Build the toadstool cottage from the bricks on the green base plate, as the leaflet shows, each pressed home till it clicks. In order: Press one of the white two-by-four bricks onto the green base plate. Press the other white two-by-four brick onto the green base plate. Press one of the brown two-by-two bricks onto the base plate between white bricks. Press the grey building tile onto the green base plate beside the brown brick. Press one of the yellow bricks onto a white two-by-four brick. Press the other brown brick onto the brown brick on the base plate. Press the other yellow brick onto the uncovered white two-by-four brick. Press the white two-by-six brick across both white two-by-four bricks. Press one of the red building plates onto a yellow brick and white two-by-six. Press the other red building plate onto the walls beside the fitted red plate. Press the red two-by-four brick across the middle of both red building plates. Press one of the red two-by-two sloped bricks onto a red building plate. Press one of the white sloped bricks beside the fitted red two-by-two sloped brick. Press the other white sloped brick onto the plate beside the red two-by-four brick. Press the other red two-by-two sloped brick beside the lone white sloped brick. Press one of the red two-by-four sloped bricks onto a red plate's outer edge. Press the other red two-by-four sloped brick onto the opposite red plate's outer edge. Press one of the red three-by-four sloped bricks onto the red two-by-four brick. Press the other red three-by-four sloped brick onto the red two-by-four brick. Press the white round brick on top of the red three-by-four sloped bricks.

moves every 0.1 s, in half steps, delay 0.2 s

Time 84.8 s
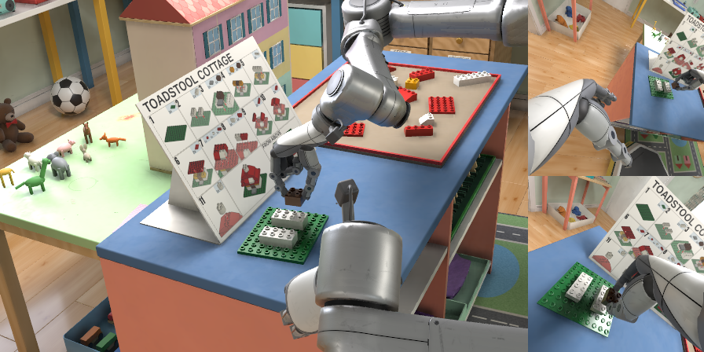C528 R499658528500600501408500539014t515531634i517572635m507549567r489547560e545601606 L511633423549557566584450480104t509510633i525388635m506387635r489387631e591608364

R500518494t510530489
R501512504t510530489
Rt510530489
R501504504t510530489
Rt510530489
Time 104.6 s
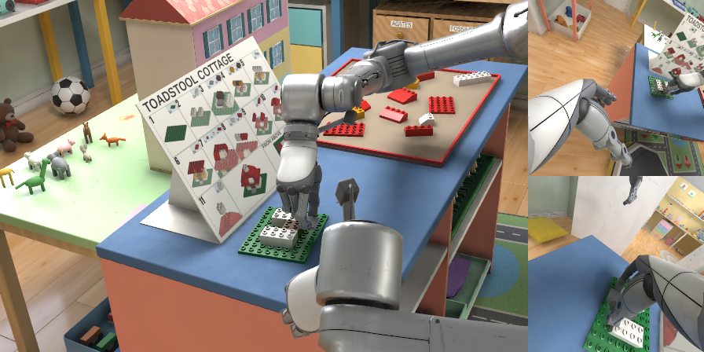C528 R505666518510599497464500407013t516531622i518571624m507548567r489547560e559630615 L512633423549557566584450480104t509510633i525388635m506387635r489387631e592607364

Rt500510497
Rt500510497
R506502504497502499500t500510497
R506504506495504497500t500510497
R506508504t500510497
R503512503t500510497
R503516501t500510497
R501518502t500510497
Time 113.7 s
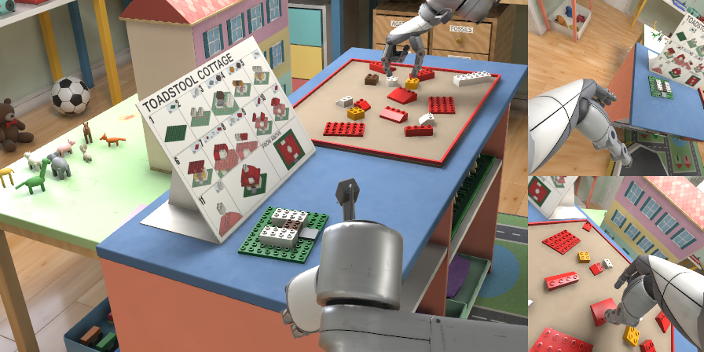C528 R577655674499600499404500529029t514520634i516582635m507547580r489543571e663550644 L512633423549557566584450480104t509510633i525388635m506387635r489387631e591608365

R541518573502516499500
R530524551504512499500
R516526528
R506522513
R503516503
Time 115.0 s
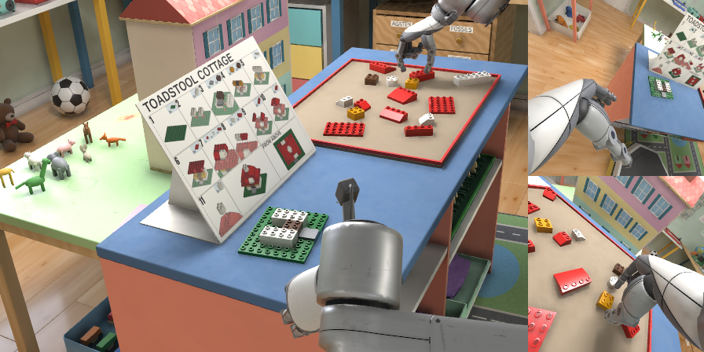C528 R588661694500600500410500544029t514520634i516582635m507547580r489543571e666556646 L512633423549557566584450480104t509510633i525388635m506387635r489387631e591608365

hold
hold
R501510502
R499516504498500501500
R499520504
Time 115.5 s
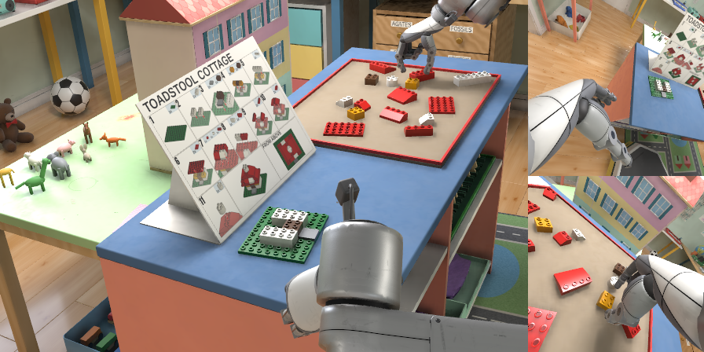C528 R588661694500600500410500544029t514520634i516582635m507547580r489543571e666556646 L512633423549557566584450480104t509510633i525388635m506387635r489387631e591608365

R501522504
R501526502
R501530502t500501500
R501526504t501505500i500496500
R499518504
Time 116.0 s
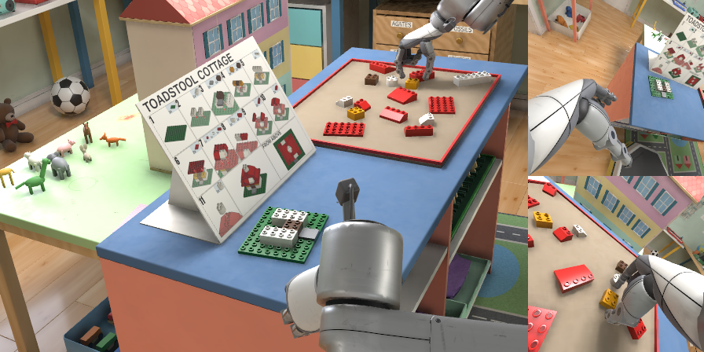C528 R588666694500600500410500544029t514520634i516582635m507547580r489543571e666560647 L512633423549557566584450480104t509510633i525388635m506387635r489387631e591608365

R497510503
R497508503t501503500i500497500
Rt501503500i500497500
R501506504i500497500
Rt501503500i500497500
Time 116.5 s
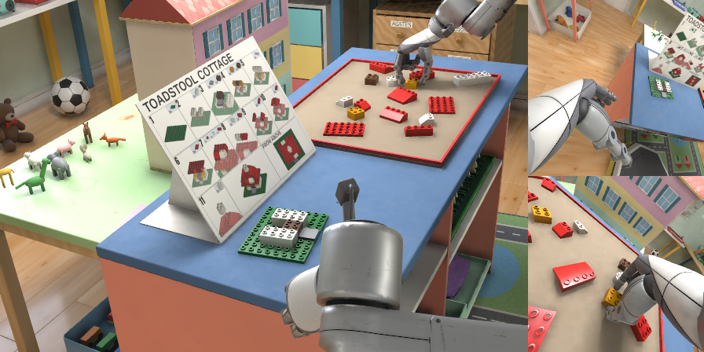C528 R587669694500600500410500544021t514525634i517578635m507547580r489543571e666564649 L512633423549557566584450480104t509510633i525388635m506387635r489387631e591608365

R501504502t501503500i500497500
Rt500503500i499497500
Rt500503500i499497500
Rt500505499i500495499m500500499
Rt501517495i503484495m500500497r500501497
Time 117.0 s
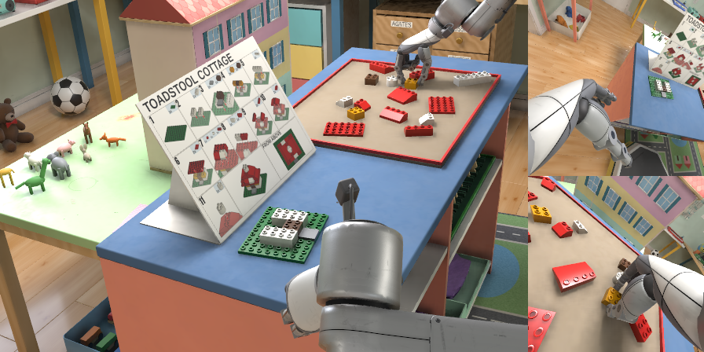C528 R587670694500600500410500544016t515529634i516575635m507547580r489543571e666564649 L512633423549557566584450480104t509510633i525388635m506387635r489387631e591608365

Rt502527491i504473491m500500496r500500497
Rt502529490i504472490r500500497
Rt502529490i504472490m500500497r500500497
Rt503530489i505472490m500500497r500500497
Rt503530489m500500497r500500497
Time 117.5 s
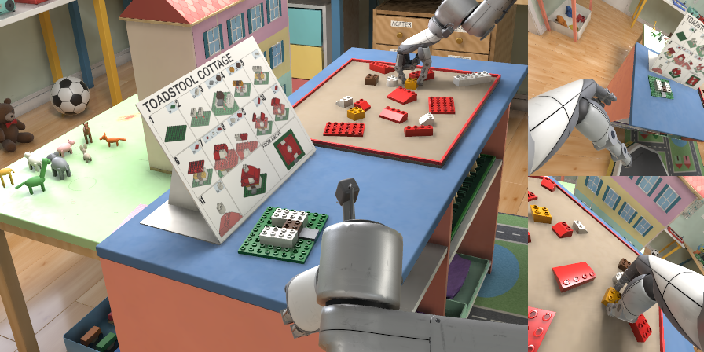C528 R587670694500600500410500544013t515530634i516572635m507547576r489543568e666564649 L512633423549557566584450480104t509510633i525388635m506387635r489387631e591608365

R503500501t502529489m500500497r500501497
R501486502t502529489m500500497r500501497
R497468497t502529489i504471489m500500497r500501497
R484454478t502528489m500500497r500501498
R466450455t502528489m500501498
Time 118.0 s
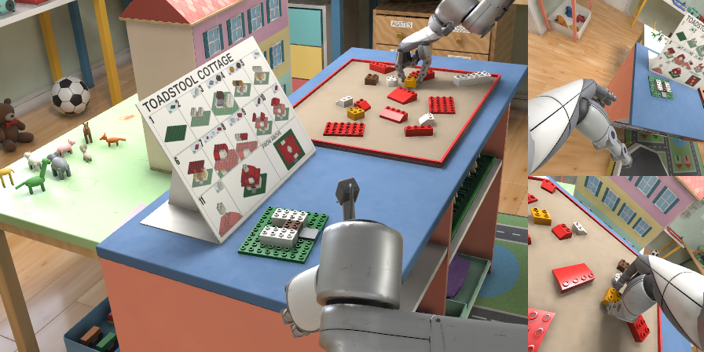C528 R587667694500600500410500544012t515531634i517573635m507547571r489545563e666563649 L512633423549557566584450480104t509510633i525388635m506387635r489387631e591608365

R446460427t502528489m500501498r500501499
R431476407t502528489m500501499r499501499
R423488397t502528489m500501499e465484503
R422496395498498501500t501528490e457494510
R424502395t501528490e451504517
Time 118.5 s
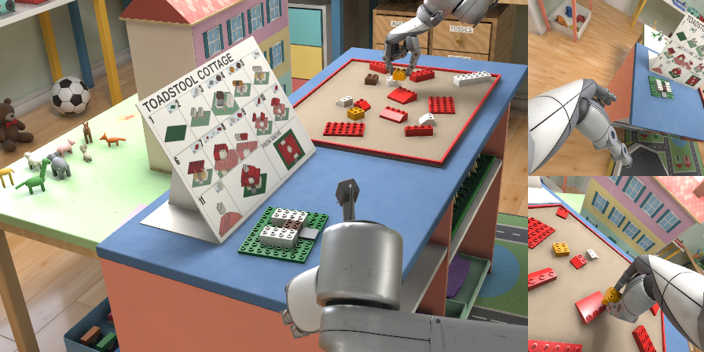C528 R574657677500600500410500544013t515531633i516572635m507548568r489546560e662552645 L512633423549557566584450480104t509510633i525388635m506387635r489387631e591608365

R426502394501496502500t501528490e446512522
R426502392t501529489e439522527
R427502392t501529489
R429504389498498501500t501528490
R431504388498496501500t501528490
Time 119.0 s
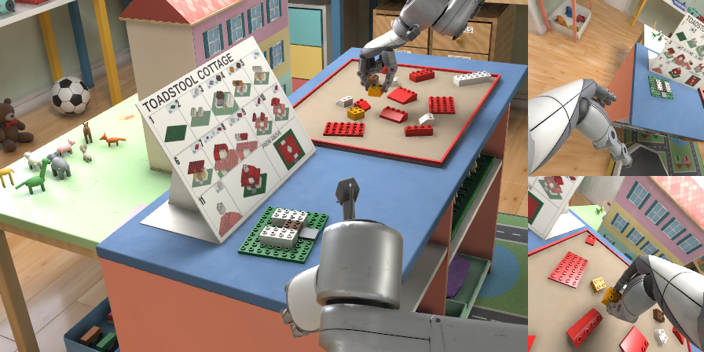C528 R554656649500600500409500542013t515531633i516572635m507549568r488546560e651553650 L512633423549557566584450480104t509510633i525388635m506387635r489387631e591608365

R434504387t501528490
R436502386t501528490
R438502386500498500500t501529490
R440502385500496500500t501529489
R441502383t501529489
